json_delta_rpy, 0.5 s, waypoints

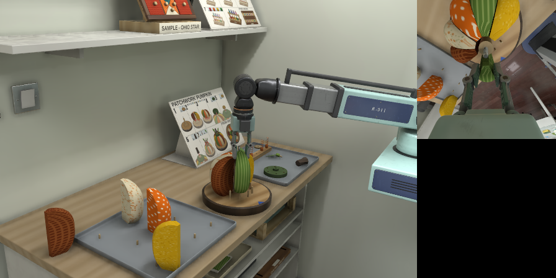R 538 347 189, 0 0 -100, -76 -65 0, 30. Base. Camera -81 1462 661, 53 -79 -32, -82 -56 2

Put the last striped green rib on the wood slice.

{"arm": {"position": {"x": 0.0, "y": 0.1, "z": -13.5}, "rotation": {"roll": 0.0, "pitch": 0.0, "yaw": -0.5}, "grip": 0.00}, "base": {"forward": -0.2, "left": 0.0, "turn_left": 0.0}}
